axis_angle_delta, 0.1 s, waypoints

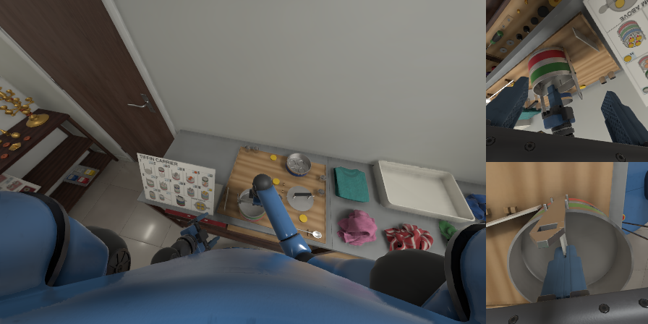R 394 -49 117, 0 2 -100, -100 8 0, 2. L 233 148 241, 59 -32 -74, 76 52 38, 94. Base. Camera 100 5 940, 55 4 -84, 7 -100 0

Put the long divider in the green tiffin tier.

right position: 0.0 0.0 0.0; rotation: 0.01 -0.74 -0.67 0.3; gripper: 0.0
left position: 0.0 0.0 -0.1; rotation: 0.48 0.58 0.65 0.4
base: 0.1 0.0 0.0
